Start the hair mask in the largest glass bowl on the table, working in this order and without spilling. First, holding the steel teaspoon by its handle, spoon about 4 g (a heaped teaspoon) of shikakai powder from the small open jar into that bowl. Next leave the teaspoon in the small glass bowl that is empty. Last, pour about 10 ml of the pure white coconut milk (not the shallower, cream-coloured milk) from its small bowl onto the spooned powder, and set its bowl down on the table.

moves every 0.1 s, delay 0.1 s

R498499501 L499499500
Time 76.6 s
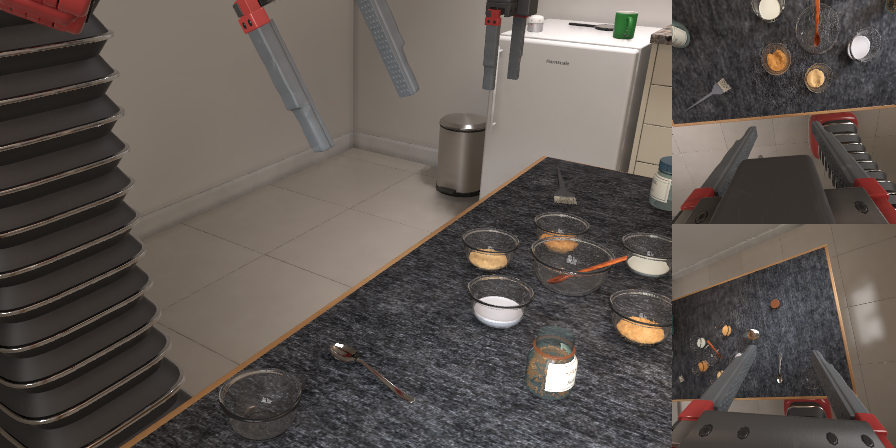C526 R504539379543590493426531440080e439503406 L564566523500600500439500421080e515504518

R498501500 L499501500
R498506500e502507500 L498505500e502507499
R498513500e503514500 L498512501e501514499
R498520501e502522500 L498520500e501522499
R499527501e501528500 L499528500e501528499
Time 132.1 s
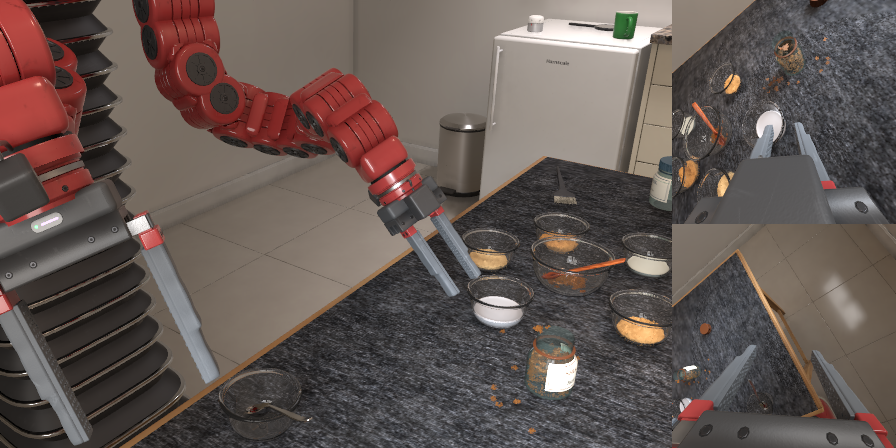C526 R466578342538590479410531469080e415541391 L540617448556577469423534445030e490579515

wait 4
L499499500
L498499500
hold
hold
hold
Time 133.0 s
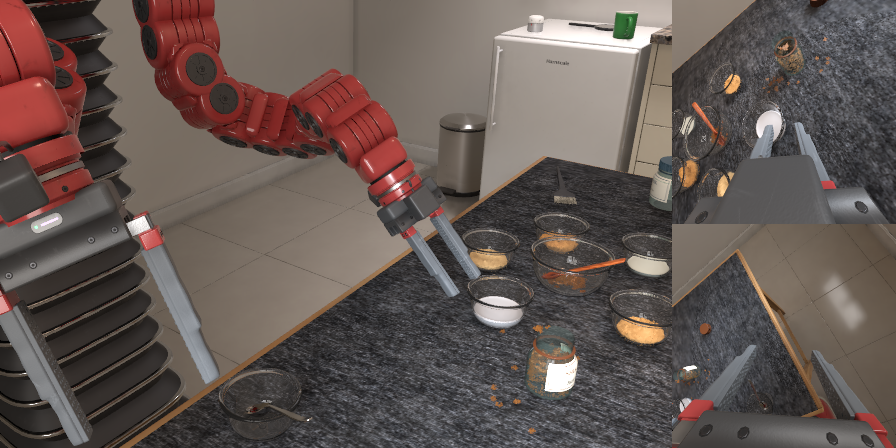C526 R466578342538590479410531469080e415541391 L540617448556577470424534445030e490580515

L504505499
L509511496
L512516495
L513517495501499500500
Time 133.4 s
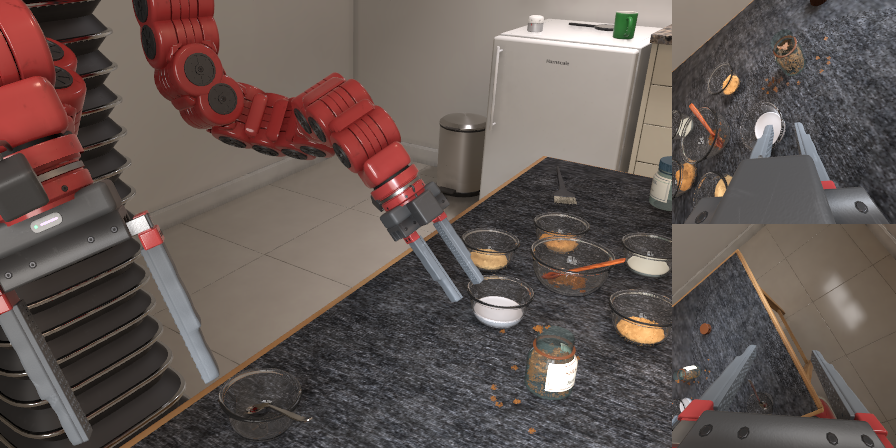C526 R466578342538590479410531469080e415541391 L542619447556577469423534445030e490580514

L512516494
L511515495
L508510497
hold
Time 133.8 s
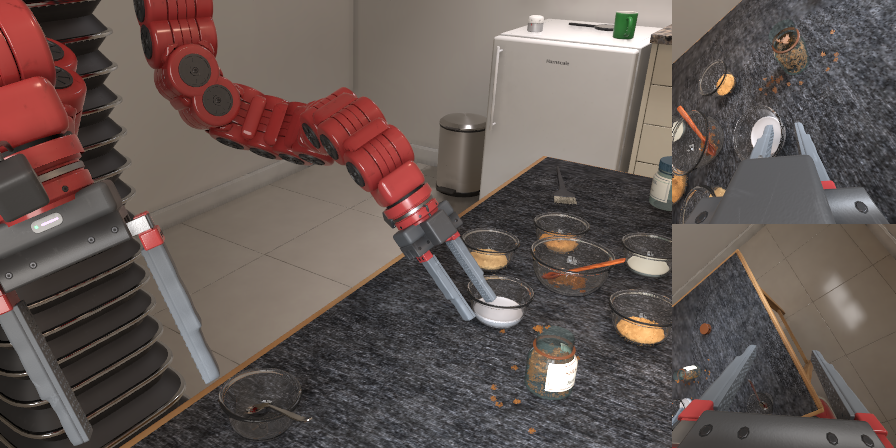C526 R466578342538590479410531469080e415541391 L546625445556577470424534445030e490583511

hold
L500499501499500500470
hold
hold
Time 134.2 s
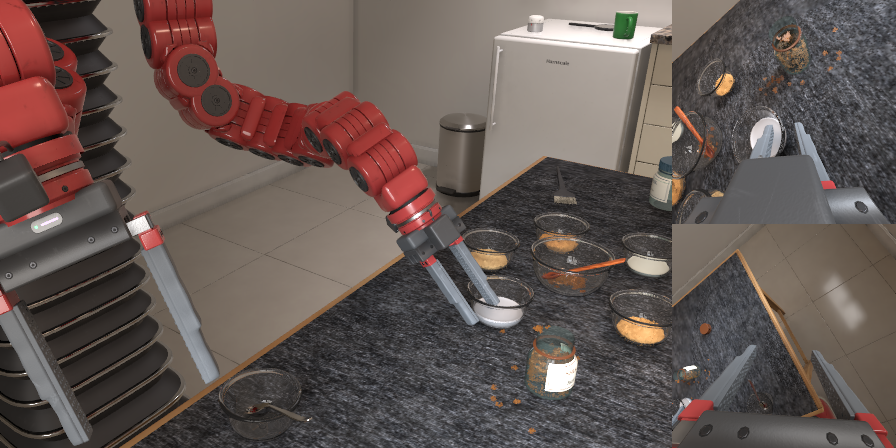C526 R466578342538590479410531469080e415541391 L547626445556577470424534445030e490583510

hold
hold
hold
hold
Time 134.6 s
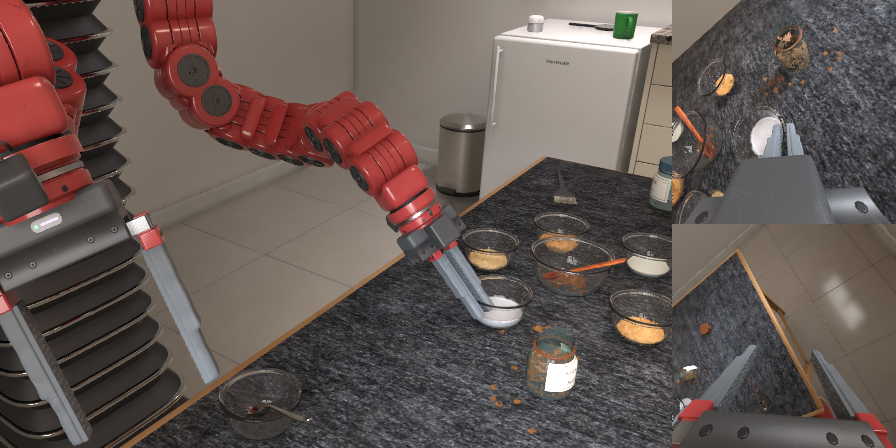C526 R466578342538590479410531469080e415541391 L547626445556577470424534445007e490583511

hold
hold
hold
L499488500500500500500
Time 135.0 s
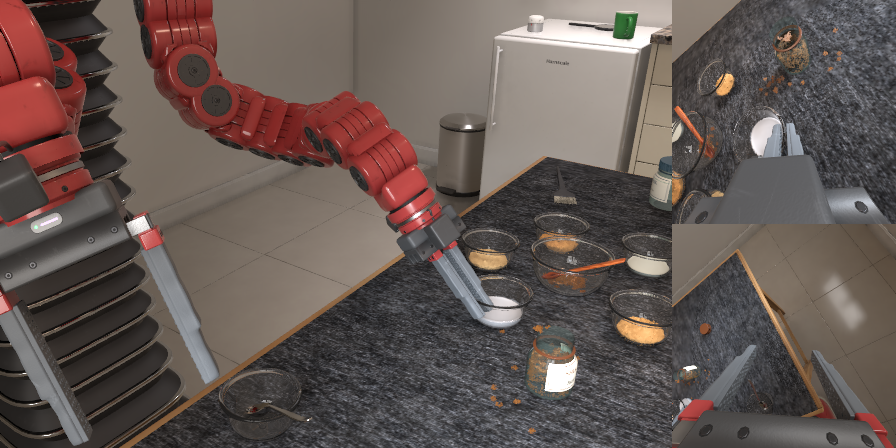C526 R466578342538590479410531469080e415541391 L547626445556577470424534445007e490583511

L499477500
L500465500
L501460501
L505459503499499500500
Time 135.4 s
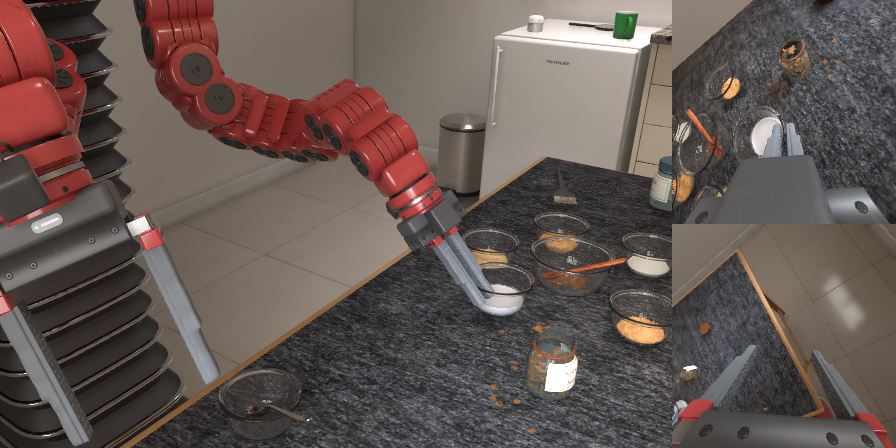C526 R466578342538590479410531469080e415541391 L547619445556577470424534445007e491581510

L511462506498498502500
L522469511495495505500
L533477515493492508500
L540485519491490510500
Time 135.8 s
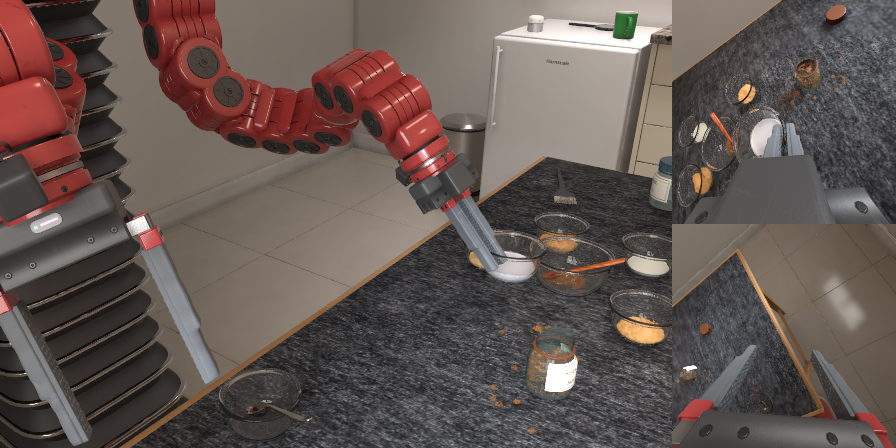C526 R466578342538590479410531469080e415541391 L551607447554578469425529441007e495574510

L542488520491490510500
L537492519492491509500
L530492514493493506500
L518495509496495504500
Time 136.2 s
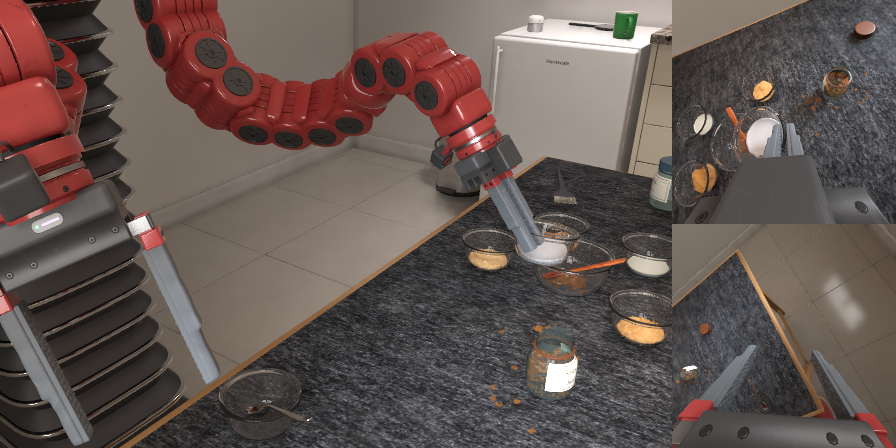C526 R466578342538590479410531469080e415541391 L564604453548581467429514431007e503570511

hold
hold
L500498501
hold
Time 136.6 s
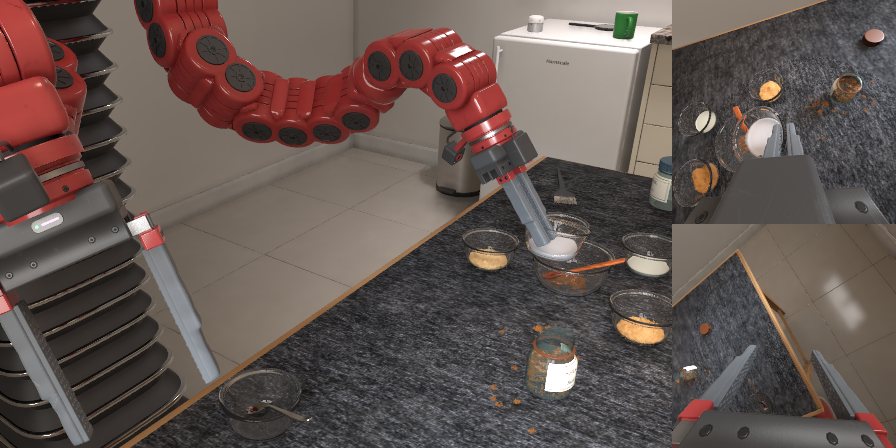C526 R466578342538590479410531469080e415541391 L568604454547582467431511429007e505568511

hold
hold
hold
hold
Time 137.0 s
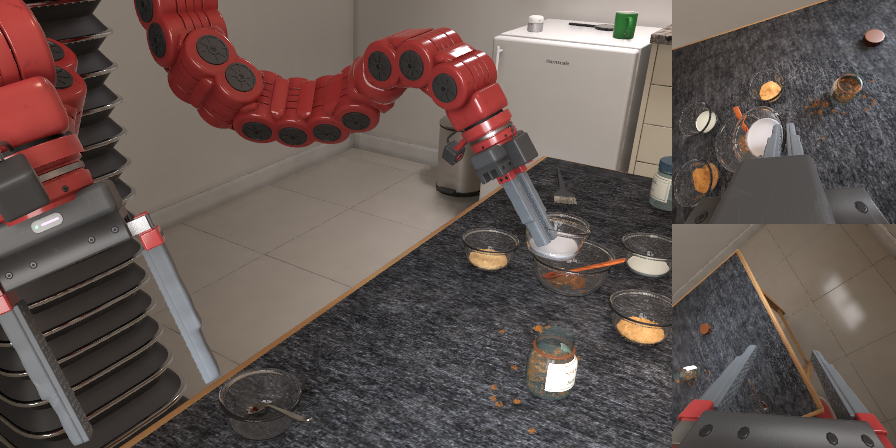C526 R466578342538590479410531469080e415541391 L568603454547582467431511429007e505568511

L503498505496500504500
L507498509491500508500
L510498512487500511500
L511498513486500513500
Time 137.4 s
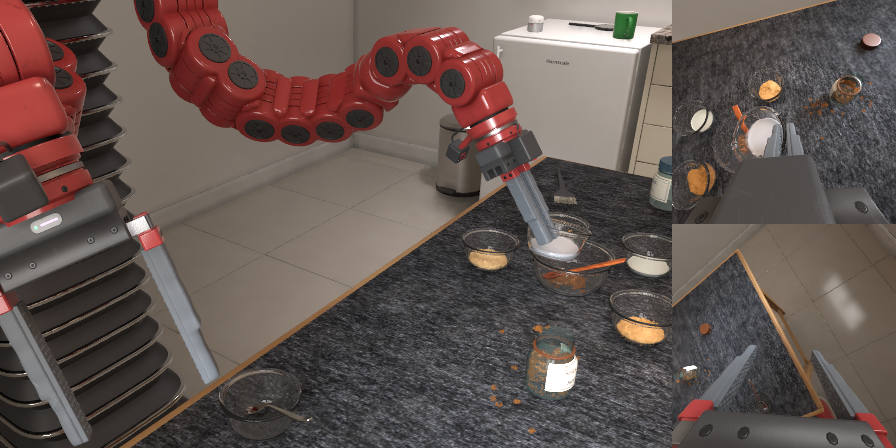C526 R466578342538590479410531469080e415541391 L569604455542582462430503428007e507568512

L511498513486500513500
L510499513486499514500
L509497511486499512500
L507499510486500512500
